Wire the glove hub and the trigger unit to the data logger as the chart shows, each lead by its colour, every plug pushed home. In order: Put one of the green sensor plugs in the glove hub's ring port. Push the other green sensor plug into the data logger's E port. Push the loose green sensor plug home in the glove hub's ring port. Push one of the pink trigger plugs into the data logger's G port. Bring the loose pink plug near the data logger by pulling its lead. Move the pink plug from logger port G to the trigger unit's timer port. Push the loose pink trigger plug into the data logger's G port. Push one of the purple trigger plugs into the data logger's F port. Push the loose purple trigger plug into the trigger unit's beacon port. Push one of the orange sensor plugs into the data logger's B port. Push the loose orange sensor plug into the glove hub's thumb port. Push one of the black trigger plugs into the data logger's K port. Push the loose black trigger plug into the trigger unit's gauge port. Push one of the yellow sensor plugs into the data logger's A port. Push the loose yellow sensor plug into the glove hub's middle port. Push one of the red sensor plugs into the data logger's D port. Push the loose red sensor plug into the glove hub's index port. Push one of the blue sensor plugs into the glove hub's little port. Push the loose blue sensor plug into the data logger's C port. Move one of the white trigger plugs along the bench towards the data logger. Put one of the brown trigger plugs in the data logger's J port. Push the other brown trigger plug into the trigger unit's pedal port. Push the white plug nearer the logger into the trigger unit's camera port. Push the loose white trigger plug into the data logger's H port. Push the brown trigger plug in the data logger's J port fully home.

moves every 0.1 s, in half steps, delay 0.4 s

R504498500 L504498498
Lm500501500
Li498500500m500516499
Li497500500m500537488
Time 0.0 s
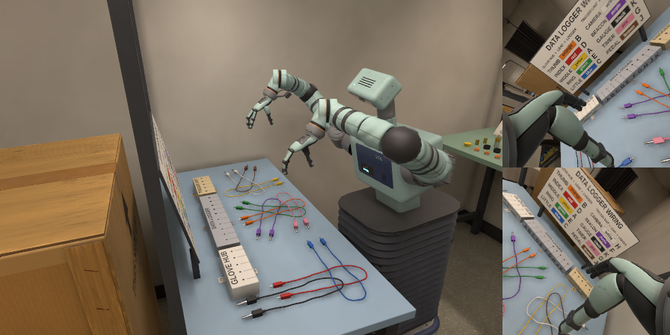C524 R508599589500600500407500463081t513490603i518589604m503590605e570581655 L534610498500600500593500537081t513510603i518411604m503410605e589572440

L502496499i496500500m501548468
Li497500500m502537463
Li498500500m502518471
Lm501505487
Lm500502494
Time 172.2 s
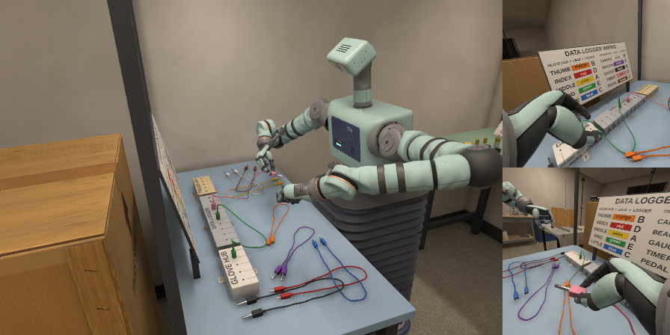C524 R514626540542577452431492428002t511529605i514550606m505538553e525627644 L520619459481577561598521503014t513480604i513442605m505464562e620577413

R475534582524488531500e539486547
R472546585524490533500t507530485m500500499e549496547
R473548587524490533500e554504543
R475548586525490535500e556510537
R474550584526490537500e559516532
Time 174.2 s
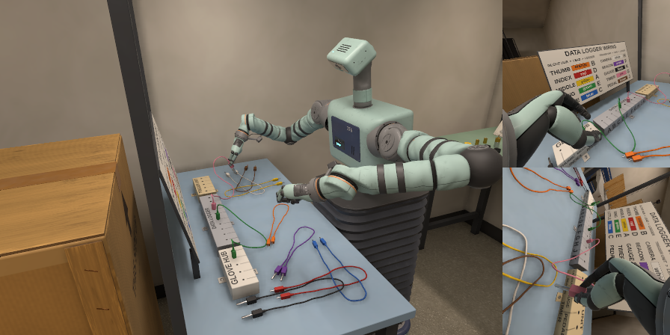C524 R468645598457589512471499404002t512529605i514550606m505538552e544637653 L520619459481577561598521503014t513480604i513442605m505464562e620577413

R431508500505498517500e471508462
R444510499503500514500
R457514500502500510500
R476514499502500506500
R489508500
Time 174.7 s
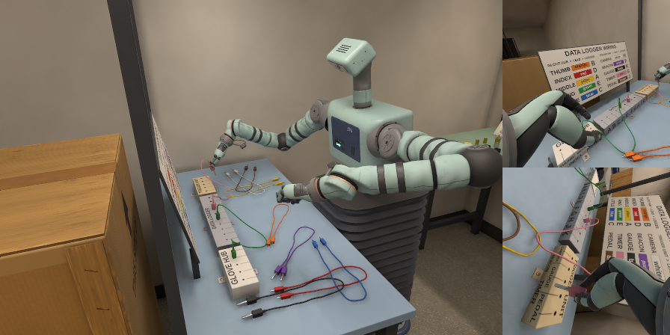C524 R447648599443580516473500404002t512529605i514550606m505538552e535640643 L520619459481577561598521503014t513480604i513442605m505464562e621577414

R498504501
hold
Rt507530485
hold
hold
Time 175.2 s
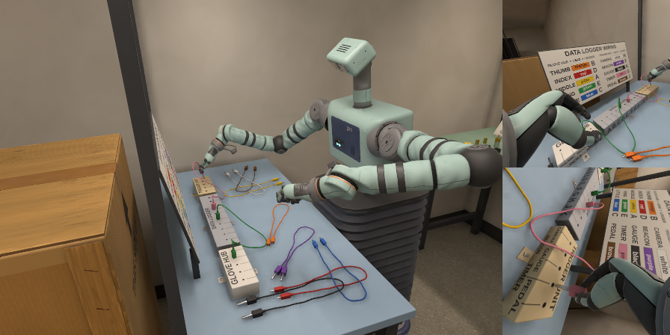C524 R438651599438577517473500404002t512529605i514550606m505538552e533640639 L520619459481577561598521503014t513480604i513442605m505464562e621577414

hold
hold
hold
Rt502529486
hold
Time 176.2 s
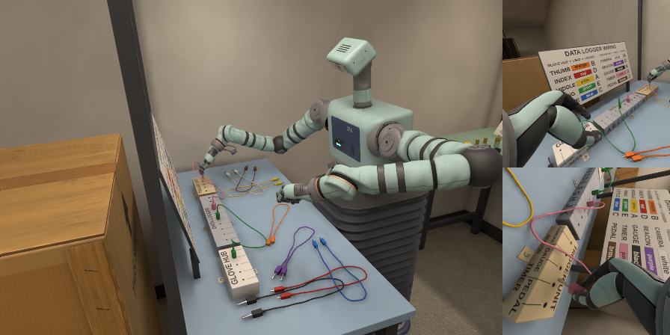C524 R438651599438577517473500404002t517529605i513550606m505538552e533640639 L520619459481577561598521503014t513480604i513442605m505464562e621577414

R508502499516500517500
R508502499517500519500
R506500500512500514500t499529486i506470483
R504500500508500508500
R503498501504500505500
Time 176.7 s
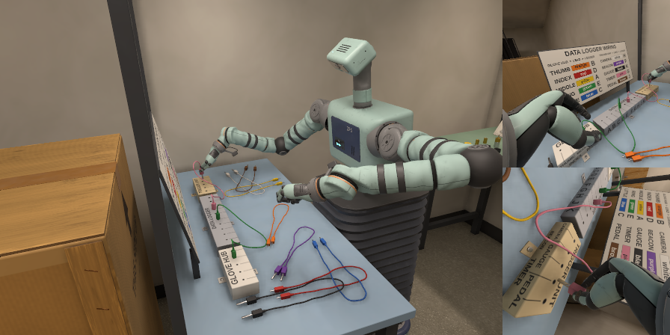C524 R439651599431568524473506404002t517529605i513550606m505538552e536643639 L520619459481577561598521503014t513480604i513442605m505464562e621577414

hold
hold
hold
hold
hold
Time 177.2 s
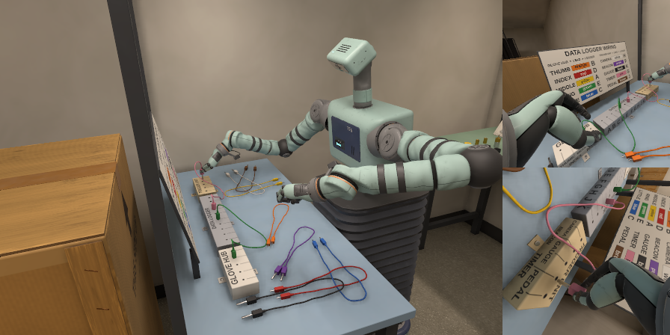C524 R439652599425559530472512405002t515529605i513550606m505538552e538645639 L520619459481577561598521503014t513480604i513442605m505464562e621577413

hold
R503498501499500503500
R505498502496500506500t499529486i506469483
R507498501494500507500
R506500500495500509500
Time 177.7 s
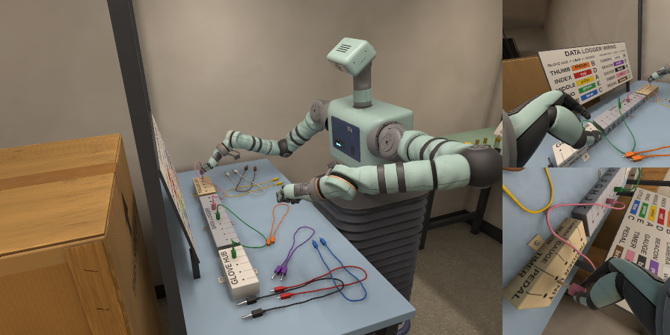C524 R439652599425559530472512405002t515529605i513550606m505538552e538645639 L520619459481577561598521503014t513480604i513442605m505464562e620577413

R502502499
R497504499499500503500t507529487
R497504499
R497504499t515528487
R501506502
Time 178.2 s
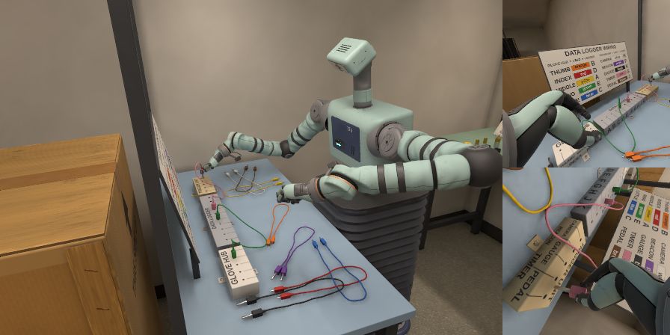C524 R440652598421555528471507404001t507530604i514550606m505538552e541647639 L520619459481577561598521503014t513480604i513442605m505464562e621577413

R503506503t518529487i505474485e503508492
hold
Rt519529486
hold
Rt519531485i505474485
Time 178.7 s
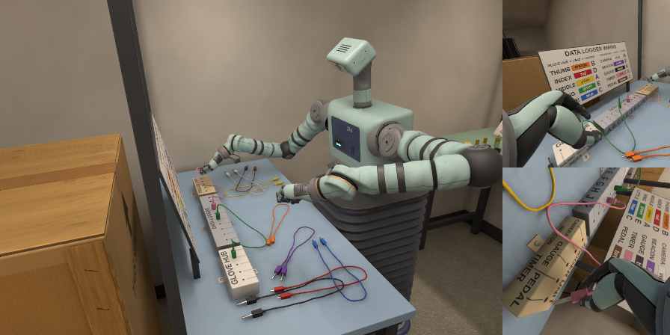C524 R439654598421555527471507404000t502530603i515546605m505538552e542648638 L520619459481577561598521503014t513480604i513442605m505464562e620577413

hold
hold
hold
hold
R502496499
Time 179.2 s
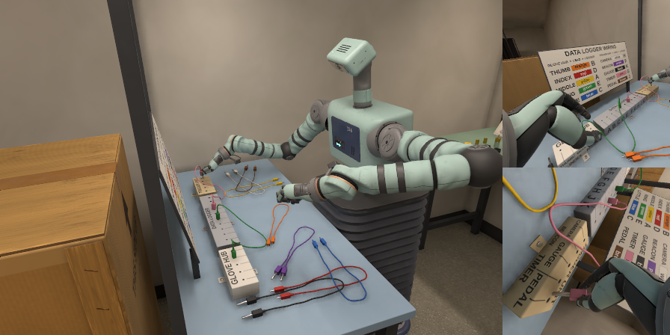C524 R439655598421555527471507404003t509527605i514547605m505538552e542649637 L520619459481577561598521503014t513480604i513442605m505464562e620577413

R502494499
R501490497
R500488496t511533484i505474486
R500490494
R499494492t504532485
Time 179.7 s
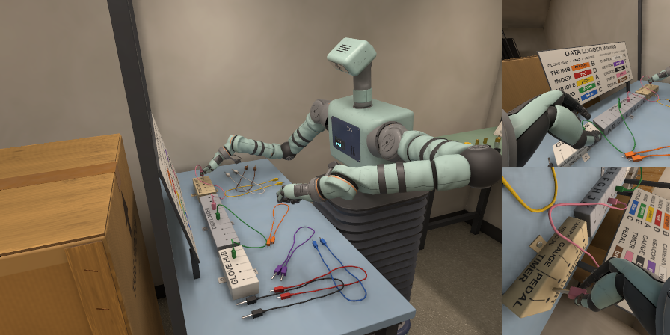C524 R439654598421555528471507404003t511527605i514547605m505538552e542649637 L520619459481577561598521503014t513480604i513442605m505464562e620577413

R501496493t497530485
R500496496t492527487i506473485
Rt489525488
R503496501
Rt487524488i506472484
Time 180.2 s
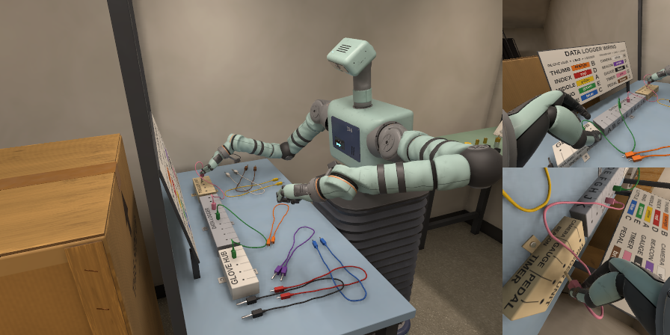C524 R439653596421555527471507404000t527532604i513548605m505538552e541648636 L520619459481577561598521503014t513480604i513442605m505464562e620577413

hold
Rt485525488
hold
hold
Rt488527487i506470483
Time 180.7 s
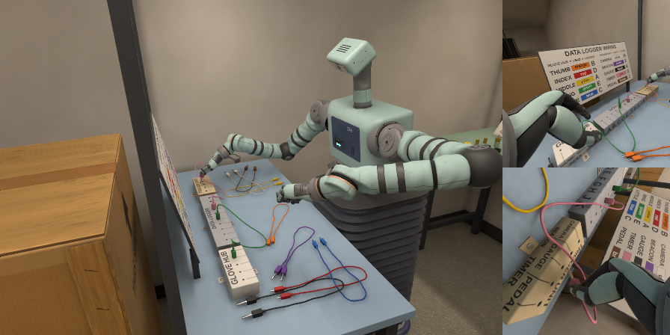C524 R439653596421555527471507404000t527532603i513548605m505538552e540648636 L520619459481577561598521503014t513480604i513442605m505464562e621577414

hold
hold
Rt503529486
Rt510528487
Rt518527488
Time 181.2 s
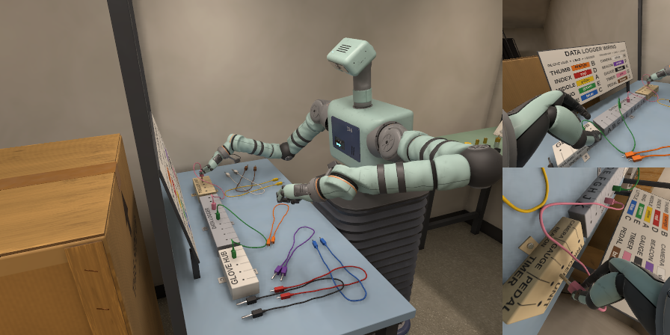C524 R439653596421555527471507404002t514529605i513549606m505538552e540648636 L520619459481577561598521503014t513480604i513442605m505464562e621577414

Rt519527489i504478486
hold
Rt520522493i502487492
hold
Rt508508496i500501502m500499501
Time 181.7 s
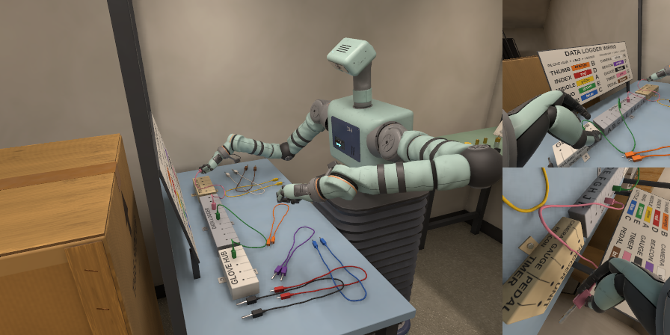C524 R439653596421555527471507404000t494534600i516538602m505538552e540648636 L520619459481577561598521503014t513480604i513442605m505464562e621577414

Ri500500501
Rt504486508i496518511m500498510
Rt503485508i496517510
hold
Rt504494503
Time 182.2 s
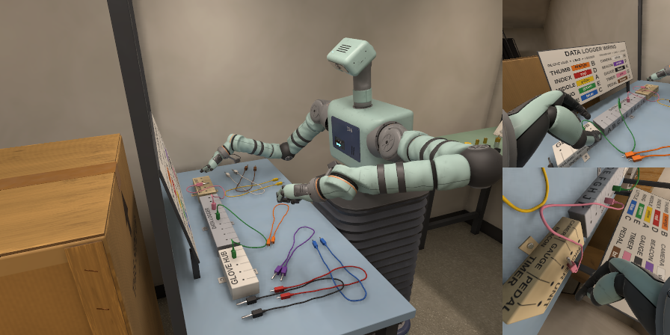C524 R439653596421555527471507404000t509550596i518525595m505539552e540648636 L520619459481577561598521503014t513480604i513442605m505464562e621577414

Rt504494502i499508504m500500499
Rm500500497
Ri500507503m500500498
R510496503499496498500t504490503i499511504
R522494502496492495500t504483503i499520504m500500502
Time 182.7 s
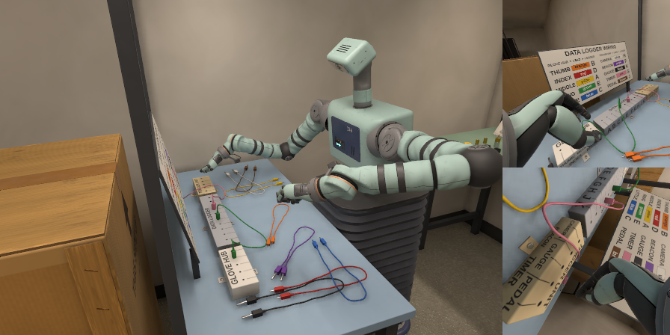C524 R439653596421555527471507404000t507543601i516532601m505537562e540648636 L520619459481577561598521503014t513480604i513442605m505464562e621577414

R536492503495488493500t503479503i499524504m500500503
R547492504495484489500i500521502
R554492504495480487500t502490501i499511501
R554494504495478487500
R547502498494478485500i498502500e516486528
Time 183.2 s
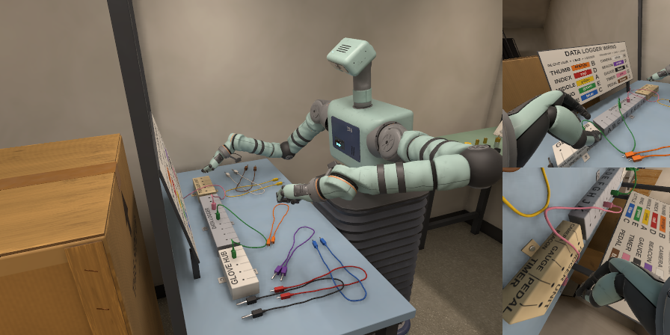C524 R442652596421557523476506403000t508535602i515542604m505537561e543647640 L520619459481577561598521503014t513480604i513442605m505464562e620577413

R540512492494480485500t501499500e511492517
R534520484497480486500
R528526480497480486500t501499500
R525526481497480486500i499500500
R524524484499482487500
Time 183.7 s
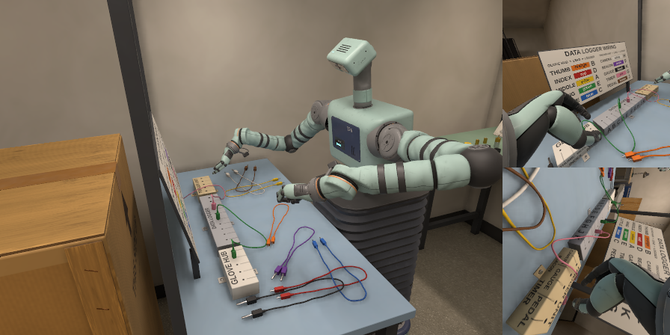C524 R456653595426567506494503400014t511521604i514558606m505537563e548643650 L520619459481577561598521503014t513480604i513442605m505464562e620577413

R519518488499488492500
R511510491498492496500
R505504496499496498500
hold
R503496501
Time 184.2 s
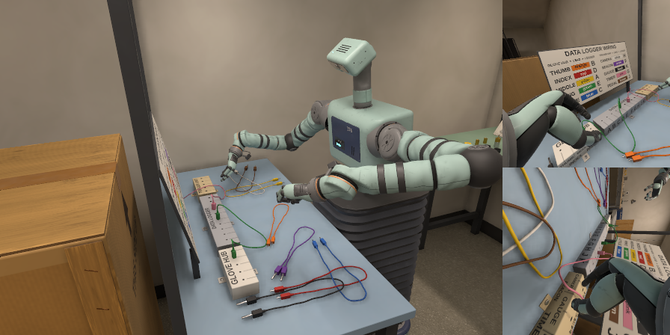C524 R463660590435575493512501401015t512520604i513559606m505537563e548642651 L520619459481577561598521503014t513480604i513442605m505464562e620577413

R503496501
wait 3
R498500501
R496504500
R490510497
R488516496
